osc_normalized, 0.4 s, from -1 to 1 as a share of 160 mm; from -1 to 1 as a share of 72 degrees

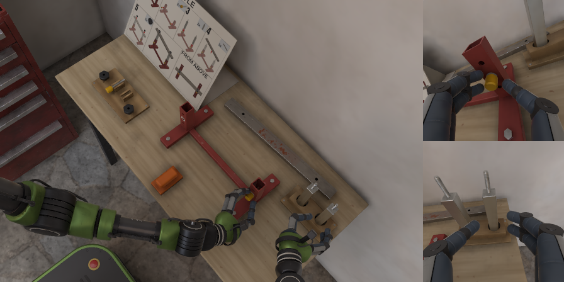R 718 -340 146, 88 0 -47, 0 -100 0, 42, tips 0 -30 146, 12 29 147, -12 29 147. L 645 -158 84, 94 24 -26, 5 -83 -56, 28, tips 0 22 145, 12 -24 146, -12 -21 146. Base. Camera 297 -332 1270, 30 29 -91, 76 -64 4

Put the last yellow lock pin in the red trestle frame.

[0.000, 0.000, 0.000, 0.000, 0.000, 0.000, 0.33, 0.000, 0.000, 0.000, 0.000, 0.000, 0.000, 0.000, 0.000, 0.000, -0.331, 0.070, 0.047, -0.004, 0.002, 0.000, 0.57, 0.000, 0.000, 0.000, 0.000, 0.018, -0.001, 0.000, 0.000, 0.000, 0.000, 0.000, 0.000]
